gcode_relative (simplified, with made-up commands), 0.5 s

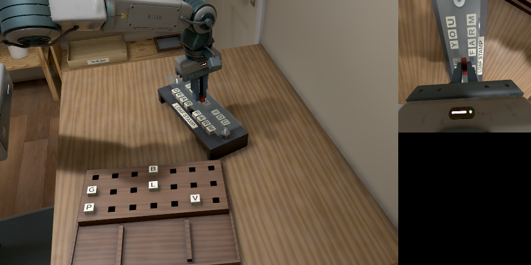R 682 -133 99, 0 0 -100, -97 -22 0, 11. Camera 449 -896 697, 21 70 -68, 95 -31 -2

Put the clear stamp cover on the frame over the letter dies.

G91 G1 X0.7 Y0.8 Z-17.1 A0.0 B0.0 C0.0 S0.0
